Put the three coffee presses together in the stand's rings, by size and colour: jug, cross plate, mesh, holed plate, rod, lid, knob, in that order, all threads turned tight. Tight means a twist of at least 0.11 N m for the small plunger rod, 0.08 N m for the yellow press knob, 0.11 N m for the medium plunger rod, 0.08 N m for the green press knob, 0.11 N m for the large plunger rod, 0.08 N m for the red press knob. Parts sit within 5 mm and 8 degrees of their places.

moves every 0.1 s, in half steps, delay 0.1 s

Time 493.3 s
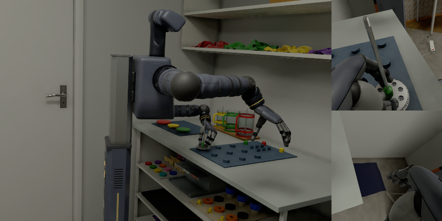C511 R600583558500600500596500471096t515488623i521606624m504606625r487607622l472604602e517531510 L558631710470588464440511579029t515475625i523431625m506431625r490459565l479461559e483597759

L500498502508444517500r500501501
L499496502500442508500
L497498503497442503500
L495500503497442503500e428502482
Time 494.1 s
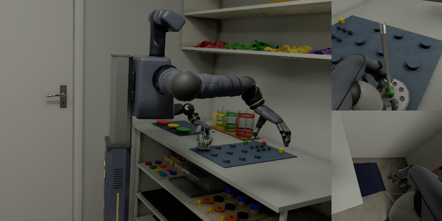C511 R600583558500600500596500471096t515488623i521606624m504606625r487607622l472604602e517531510 L558631711495585448401501510030t515476625i523431625m506431625r490460566l479461559e459597754

L502500500500498500500
hold
L500500500
hold
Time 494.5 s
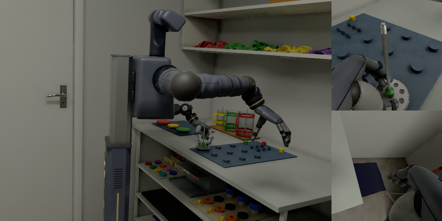C511 R600583558500600500596500471096t515488623i521606624m504606625r487607622l472604602e517531510 L559631711499585447400501503030t515476625i523431625m506431625r490460566l479461559e457597752

Lt500493500i500507500m500506500
Lt500494500i500505500m500504500
Lt500493498i500503499m500503499r500500499l500500499
Lt500496500i500505500m500504500r500499500l500499500
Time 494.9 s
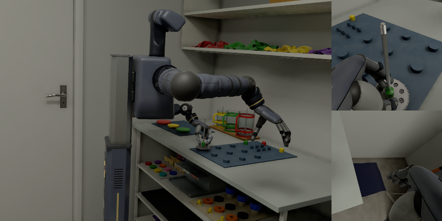C511 R600583558500600500596500471096t515488623i521606624m504606625r487607622l472604602e517531510 L558630711499585447400501503022t515472625i523435626m506435625r490460566l479461559e457597752

Lt500497500l500500501
Lr500500501l500500501
Lt500496500i500504500m500505500
Lt500499500i500501500m500501500
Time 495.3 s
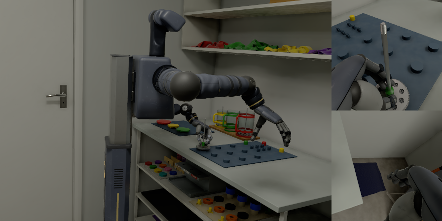C511 R600583558500600500596500471096t515488623i521606624m504606625r487607622l472604602e517531510 L558630711499585447400501503014t515468624i524440626m506439625r490459566l479461560e457597752

Lt500493498i499504499m500503499r500500498l500500498
Lt501486495i499507497m500505497r500500497l501500497
Lt501484494i499508497m500507497
Lr500500497l501499497
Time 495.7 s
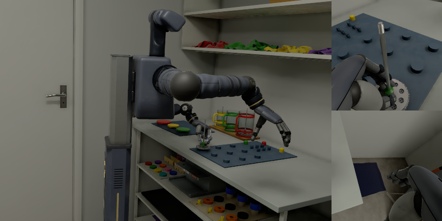C511 R600583558500600500596500471096t515488623i521606624m504606625r487607622l472604602e517531510 L558631711499585447400501503009t515465624i524442625m506440625r490460564l479461558e457597752

Lt501485495i498508497m500508497r500500497
Lr500500497l500500498
Lr500500497l500500498
hold
Lt502485495r500500497l500499498
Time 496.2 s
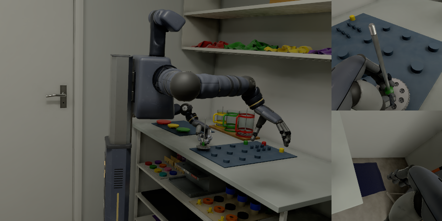C511 R600583558500600500596500471096t515488623i521606624m504606625r487607622l472604602e517531510 L558630711499585447400501503009t515465624i523442625m506441625r490460560l479460554e457597752

L500500500500510500500
L502502500500532500500r500499498l500499498
L506502501500550500500e558488536
L506502501500556500500
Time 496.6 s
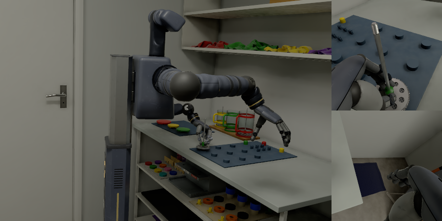C511 R600582558500600500596500471096t515488623i521606624m504606625r487607622l472604602e517531510 L558631710490585448402501519009t516465624i523442625m506441625r491459558l479459552e460596755

L506502499500558500500r499499499l500499499
L506502499500558500500
L505502497500558500500
L505502497500556500500t499485495r500498499
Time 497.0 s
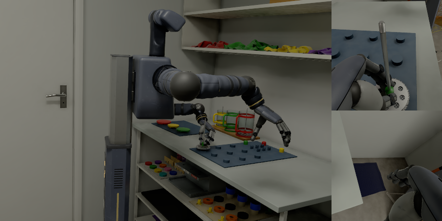C511 R600582558500600500596500471096t515488623i521606624m504606625r487607622l472604602e517531510 L559631711470585457419501559009t517465624i523442625m506441624r490458557l478458551e476595761

L503502497500548500500
L501498498500526500500
L500494500
L498484500
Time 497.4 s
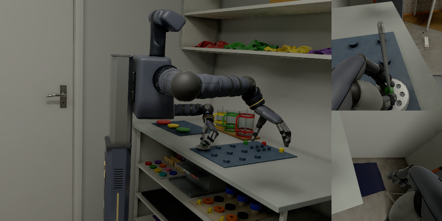C511 R600583558500600500596500471096t515488623i521606624m504606625r487607622l472604602e517531510 L559631710459585467439501579009t516466624i523442625m506441625r490457556l478458551e489596760

L498474500
L500472500
L502476500
hold
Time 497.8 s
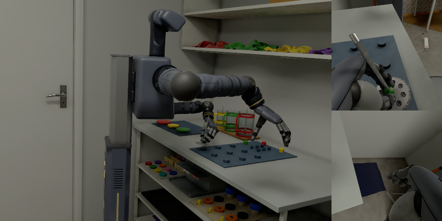C511 R600583558500600500596500471096t515488623i521606624m504606625r487607622l472604602e517531510 L559626710459585467438501579009t515465624i523443625m506441625r490457556l478458551e489594761

L500496500
hold
hold
L503500514502490500500
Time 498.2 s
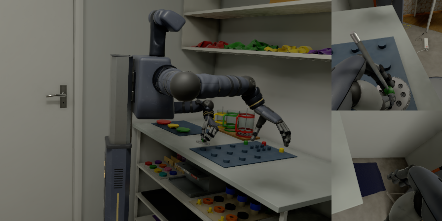C511 R600582558500600500596500471096t515488623i521606624m504606625r487607622l472604602e517531510 L559625710459585467438501579009t515465624i523443625m506441625r490457556l478458551e489594762

L508500527502478500500
L514500542504466499500
L516500552504458499500
L517498555503456497500e453490509
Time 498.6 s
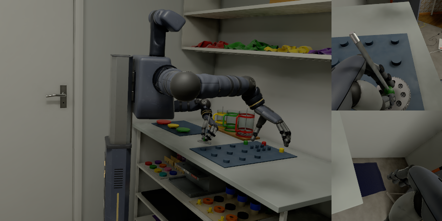C511 R600583558500600500596500471096t515488623i521606624m504606625r487607622l472604602e517531510 L562625717466586462424499565009t514465624i523443625m506441625r490457556l478458551e485592763

L519500555505454497500t503485495i500507498m499508496
L519500555505452497500
L518500557503452497500
L518500557504454499500
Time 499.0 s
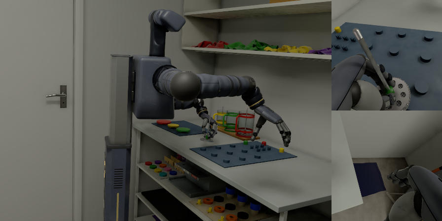C511 R600583558500600500596500471096t515488623i521606624m504606625r487607622l472604602e517531510 L566625729483588455406500535008t515465624i524443625m506441625r490457556l478458551e475590765

L520500557506454499500
L519500555506452499500
L519500553504452499500
L519500553504454501500
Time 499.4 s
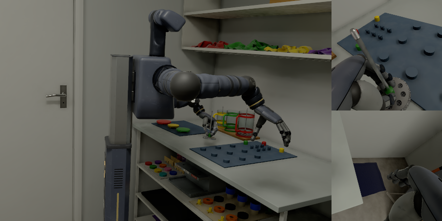C511 R600583558500600500596500471096t515488623i521606624m504606625r487607622l472604602e517531510 L571625742500589455400500499008t516465624i525443625m505441625r490457556l478458551e468588765

L519500555506454501500
L519500555506452501500
L519500553504452501500
L521500553504452501500
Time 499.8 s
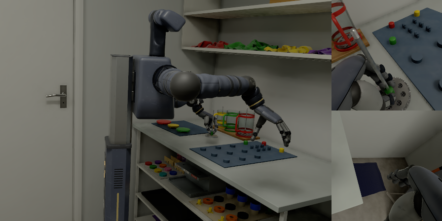C511 R600583558500600500596500471096t515488623i521606624m504606625r487607622l472604602e517531510 L575625754514591461407500464008t516465624i525443625m505441625r490457556l478458551e465589764

L521500553505452503500
L521500553505452503500
L521500553505454503500
L520500551505454503500
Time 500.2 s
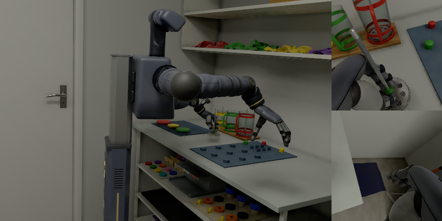C511 R600583558500600500596500471096t515488623i521606624m504606625r487607622l472604602e517531510 L580626767525592471425500434008t516465624i525443625m505441625r490457556l478458551e469595759

L519504547505458503500
L514518532502470501500
L508530517502482501500
L502532508
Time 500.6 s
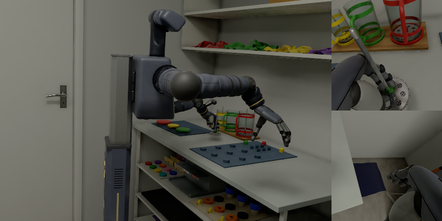C511 R600583558500600500596500471096t515488623i521606624m504606625r487607622l472604602e517531510 L583628775530593481445500416008t516465624i525443625m505441625r490457556l478458551e476600755

L500528502
L500524498
L500522498
L500514500
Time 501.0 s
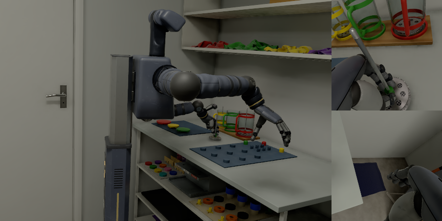C511 R600583558500600500596500471096t515488623i521606624m504606625r487607622l472604602e517531510 L584634776530594482447501415008t516465624i525443625m505441625r490457556l478458551e477603752

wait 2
Lt501489497i498505498m500505498
L498498500t500496499i499502499m500502499
L498496500t500501500i500499500m500499500
L500496500500496500500t500502500i501498500m500498500
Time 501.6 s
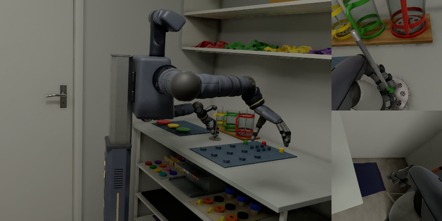C511 R600583558500600500596500471096t515488623i521606624m504606625r487607622l472604602e517531510 L584636776530594482447501415009t516465624i524442625m505441625r490457556l478458551e476603752

L502496500500480500500t500503500i500497500m500497500
L501496498500464500500t500504500i500496500m500496500
L500496498500456500500t500509500i500491500m500492500r500502504l501502502
L501498498500454500500t500507500i500492500r500501503l500501503
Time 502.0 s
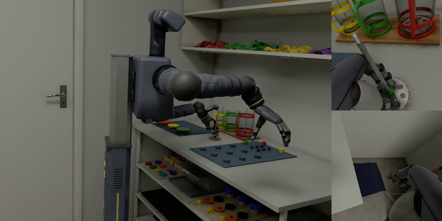C511 R600582558500600500596500471096t515488623i521606624m504606625r487607622l472604602e517531510 L584635776532594486459501409015t515469624i525439625m506438625r490457556l478458551e479606748

L501500498499454502500i499494500r500502507l501502506
L500500498499456502500r500500504l500501505
L500500498500472500500m501499500r500500504l500501502
Lr500500502l500500502
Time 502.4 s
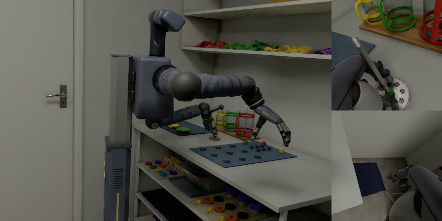C511 R600583558500600500596500471096t515488623i521606624m504606625r487607622l472604602e517531510 L584634776535594497493500400029t515475624i524431625m506431625r490459562l479460556e488611738

Lr500500502
hold
Lt500497500i500504500m500503500r500501502l501500502
Lt500489500i500511500m500511500
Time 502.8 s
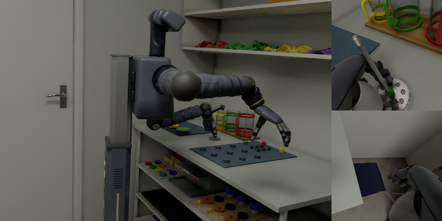C511 R600582558500600500596500471096t515488623i521606624m504606625r487607622l472604602e517531510 L584634776535594499497500400030t515476624i524431625m506431625r490459564l478461558e489612737

Li500511500
Lt500494499i500503499m500502499l500500499
Lt500502500i500503500m500502500l500501500
Lt501493498i499504499m499504499r500500499l500500499
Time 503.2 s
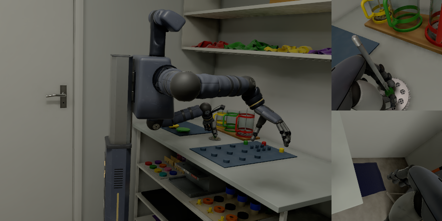C511 R600583558500600500596500471096t515488623i521606624m504606625r487607622l472604602e517531510 L584634776535594499497500400013t515467624i524440625m507438625r490460566l479461559e489612737

Lt502482494i498510497m499510497r500500497l500500498
Lt503473489i498513495m499513494l501500497
Lr500500497l501500497
L500504498t502479492i498510497m500512495r500500497
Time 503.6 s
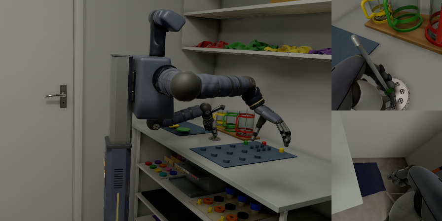C511 R600583558500600500596500471096t515488623i521606624m504606625r487607622l472604602e517531510 L584634776535594499497500400007t516465623i524444624m506440625r490460563l479461557e489612737

L500510500500506500500t501485494i498504498m500510495r500500497l501500498
L500510502500534502500t501484494i498504498m500511495r500500497l500500498
L499510504499564502500t501482493i499505498r500500497l500500498e444470560
L501510504499578502500t501480493i499507498m499512495l500500498e438454578
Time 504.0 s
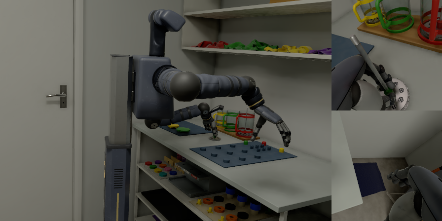C511 R600583558500600500596500471096t515488623i521606624m504606625r487607622l472604602e517531510 L584635776534594494480501402007t516465623i523445624m506440625r491460560l479461554e486611740

L501510504500580500500t501478491i498508497m499513494r500499498l500499498
L501510504498582500500
L503508503499582502500i498506497m500512495r499499498l500499499
L503508503500582502500t501479491r499499499l500499499
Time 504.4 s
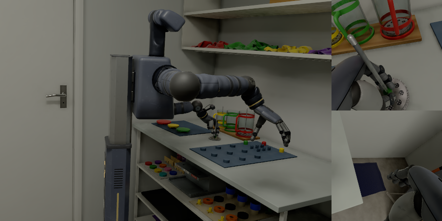C511 R600583558500600500596500471096t515488623i521606624m504606625r487607622l472604602e517531510 L584635776524594476428501431006t516465623i523446624m505441624r491459558l479460552e475599756

L503508503500580500500e522448548
L503506505498580500500t501477490i499506498r500498499l500499499e543470527
L505506505499580502500
L507506503500580500500
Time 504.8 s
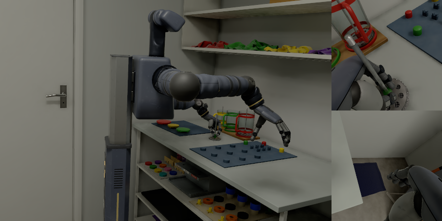C511 R600582558500600500596500471096t515488623i521606624m504606625r487607622l472604602e517532510 L584635776506594467401500484006t516464623i523446624m505441624r490458556l478459551e480587768

L506506499500582500500
L505506497500582500500t499477490
L505506497500576500500t498478491
L503504497499550502500
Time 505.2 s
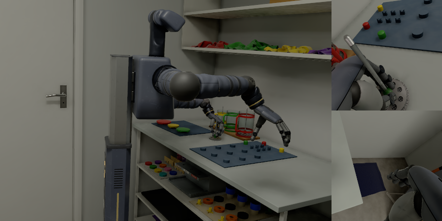C511 R600582558500600500596500471096t515488623i521606624m504606625r487607622l472604602e517532510 L585635777487594470409501542006t516464623i523446624m505441624r490457556l478459551e499585768

hold
Lt499480492i499505498
L498504499500500500500
hold
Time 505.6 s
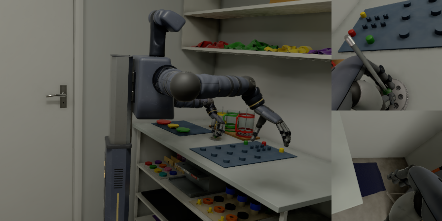C511 R600583558500600500596500471096t515488623i521606624m504606625r487607622l472604602e517532510 L585635776482594471416501555006t515464623i523446624m505441624r490457556l478459551e508582767

Lt499481493i499504499m501511496
Lt499486495i500503499m500508497
L500502500t499495499i500501500m500503499
L498498500t500501500i500499500m499499500
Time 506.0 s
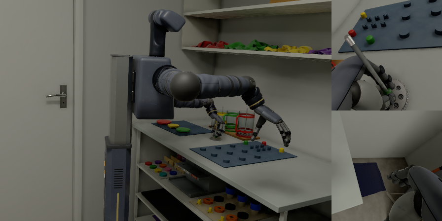C511 R600583558500600500596500471096t515488623i521606624m504606625r487607622l472604602e517532510 L585635776483594471416501555006t515465623i523446624m506441624r490457556l478459551e508582767

Lt500502500i500498500m500498500
L500498500500494500500t500503500i500497500m500497500
L499498502500462500500t500503500i500496500m500496500
L497500505500426500500t500508500i500488500m500492500r500501502l500500503
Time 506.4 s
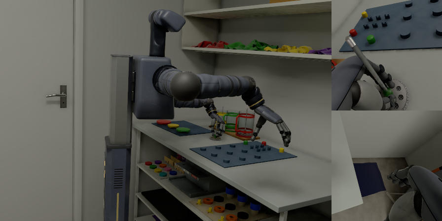C511 R600583558500600500596500471096t515488623i521606624m504606625r487607622l472604602e517532510 L585635776484594471413501550013t515468624i523443624m505438625r490457556l478459551e507582767

L496500507500408500500i500489501m501494501r500502506l500501503
L497498505498406500500i500491501r500501504l501502506
L498498500498410499500r500501503l500501504e421536478
L500500498500410498500t500501501r500500502l500500503e445560451
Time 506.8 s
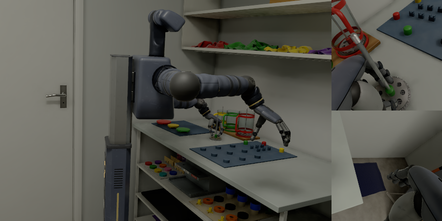C511 R600582558500600500596500471096t515488623i521606624m504606625r487607622l472604602e517532510 L585635778505594467401500486029t515475624i523432625m506431625r490459561l478460556e485586769

L498502499500410500500l500500502e464562443
L498498499500410500500r500500502
L497500497498408500500r500500502
L497502497498406500500r500500502l501500501
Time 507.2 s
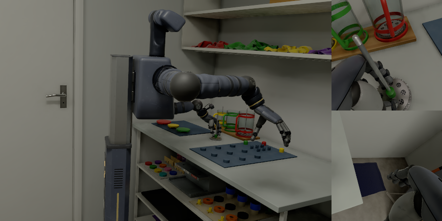C511 R600582558500600500596500471096t515488623i521606624m504606625r487607622l472604602e517532510 L585634777525594477431501428030t515476625i523431625m506431626r490459563l478460558e477598757

L499502496500406500500r500500502
L501502494500408500500
L503500493500436502500r500501501l500501501
L501500496499474502500r500501501
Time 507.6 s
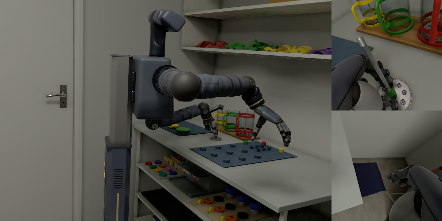C511 R600583558500600500596500471096t515488623i521606624m504606625r487607622l472604602e517532510 L585634777536593497491501400030t515476625i523431625m506431626r490459565l479460559e487611739

L500502500499494502500
hold
L501502498t500496500i500502500m500503500
Lt500489500i500511500m500511500
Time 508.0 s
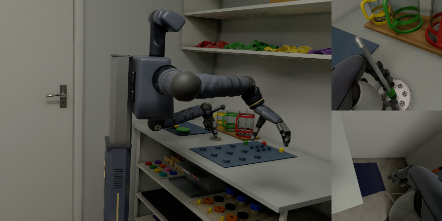C511 R600582558500600500596500471096t515488623i521606624m504606625r487607622l472604602e517532510 L585634778535594499497500400030t515476625i523431625m506431626r490460566l479461560e491612736

Lt501494499i500503500m500503499
Lt500498500i500502500m500502500
Lt500500499i500505500m500504500
Lt501489497i500507498m500507498r500499499l500499499
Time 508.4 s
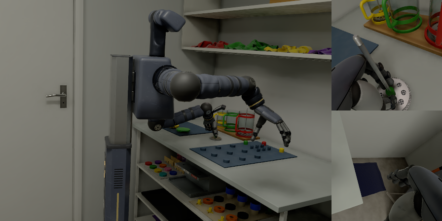C511 R600583558500600500596500471096t515488623i521606624m504606625r487607622l472604602e517532510 L585635777535594499497500400018t515469624i523436626m506436625r490460566l479461560e491612735

Lt502479493i499512497m500511496r500500497l501500497
Lt500501500i500501500m500501500r500500501l501500500
Lt501492498i499506499m500506498r500500499l500500499
Lt502482493i498511496m499511495r500499498l500499498
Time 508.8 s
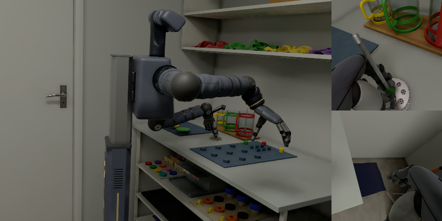C511 R600583558500600500596500471096t515488623i521606624m504606625r487607622l472604602e517532510 L585635777535594499497500400011t515467624i524441625m506441625r490460565l479461558e491612735

Lt503474490i497513495m499512494r500500497l500500497
L500504500r500500497l501499497
L500510498500502500500t504475490i498512496m499513494r500500497
L500510500500528500500t504476490l501499498
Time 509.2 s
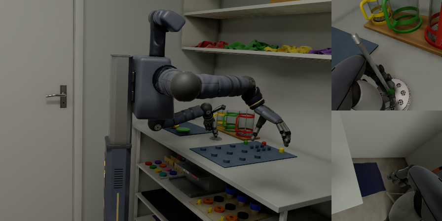C511 R600583558500600500596500471096t515488623i521606624m504606625r487607622l472604602e517532510 L585635777535594499496501400008t514466624i523443625m506442625r490460562l479460555e491612735

L500510502499560502500t504477491i499510496m500512495r500500497l500500498
L499508506499576502500t503479492i498508497m501511496l500500498
L501508506498580500500t502482493i498507497m501510496r500499497l500500498e446450583
L503508503500582500500t502483494m500509496l500499498
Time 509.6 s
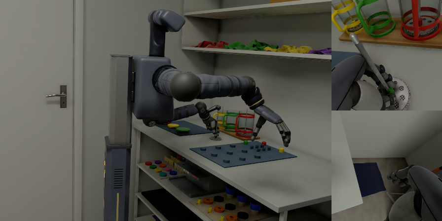C511 R600583558500600500596500471096t515488623i521606624m504606625r487607622l472604602e517532510 L585635777531594485455501411008t516465624i524444625m506442625r491460558l479460553e483608744

L503508503500582500500t501484495i498507498m499508497
L503508503498582500500t501485495i498506498r499499499
L503508503499580502500l500499499e521446553
L503508503500580502500t500486495m500507497r499499499e542464531
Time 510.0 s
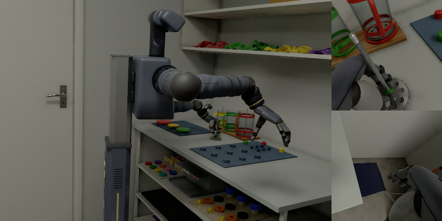C511 R600582558500600500596500471096t515488623i521606624m504606625r487607622l472604602e517532510 L585635777516594470412501453008t516466624i523443625m506442625r490458557l479459551e477594762

L505508503500580500500r500499499e559478517
L504506501500580500500
L504506501500582500500t499484494i499507497m500507497
L506506501500582500500
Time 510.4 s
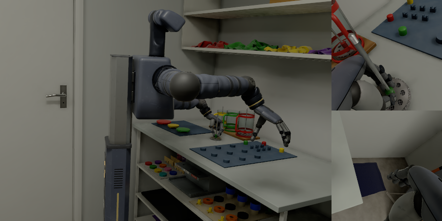C511 R600583558500600500596500471096t515488623i521606624m504606625r487607622l472604602e517532510 L586635777497594467401500511008t517466624i523443625m506442625r490457556l478458551e489588767

L504506499500580500500t499482494i499508497m500509497
L501504498500556500500t499481493i498509497m500510496
hold
Lt500482493i498508497
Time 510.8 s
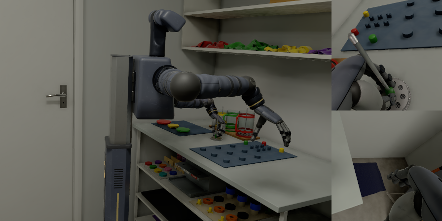C511 R600583558500600500596500471096t515488623i521606624m504606625r487607622l472604602e517532510 L586635777483594472416501554008t516465624i524443625m506442625r490457556l478458551e510582766

Lt500483494m499509496
Lt500486495i498507497m499507497
L500502500t500494498i499503499m500504499
L500500500t500501500i500499500m501500500
L500498500t500502500i500498500m501498500
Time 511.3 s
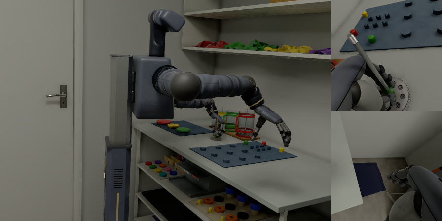C511 R600583558500600500596500471096t515488623i521606624m504606625r487607622l472604602e517532510 L586635777483594472416501555008t515466623i524443625m506442625r490457556l478458551e510582766

L498496500t500502500i500497500m500496500
L496498501500472502500t500503500i500497500m500495500
L495500503498434500500t500509500i500490500m500490500r500502502l500501501
L491498504498412499500t500508500m500492500r500502506l501502505
